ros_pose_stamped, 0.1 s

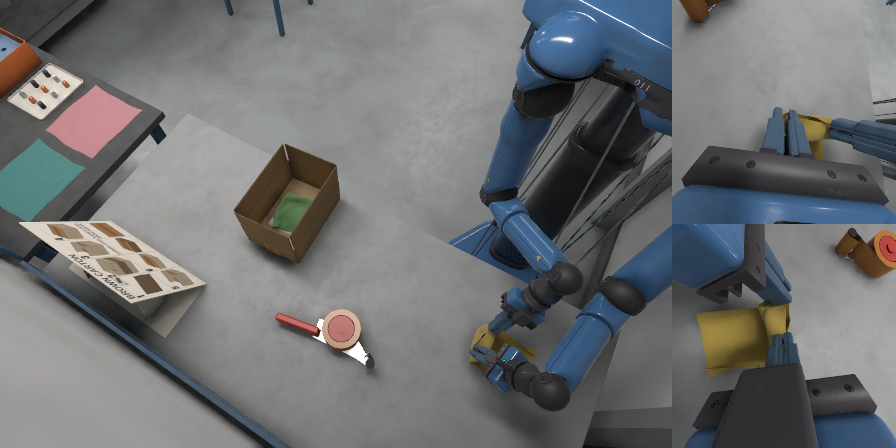R 445 -45 115, 54 -28 -79, -3 -95 32, 3. L 523 -56 105, -20 -58 -79, -98 18 12, 8. Base. Camera 826 -233 1239, -35 -26 -90, -51 86 -5
right_pose: {position: {x: 0.4452, y: -0.0445, z: 0.1150}, orientation: {x: 0.946, y: 0.029, z: 0.282, w: 0.158}}
right_gripper: {position: 0.0028}
left_pose: {position: {x: 0.5234, y: -0.0560, z: 0.1052}, orientation: {x: 0.621, y: -0.713, z: 0.160, w: 0.283}}
left_gripper: {position: 0.0082}
base: {forward: 0.0000, left: 0.0000, turn_left: 0.000}

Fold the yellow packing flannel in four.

right_pose: {position: {x: 0.4448, y: -0.0357, z: 0.1221}, orientation: {x: 0.944, y: 0.032, z: 0.283, w: 0.169}}
right_gripper: {position: 0.0060}
left_pose: {position: {x: 0.5243, y: -0.0474, z: 0.1116}, orientation: {x: 0.612, y: -0.711, z: 0.174, w: 0.299}}
left_gripper: {position: 0.0042}
base: {forward: 0.0000, left: -0.0001, turn_left: 0.000}
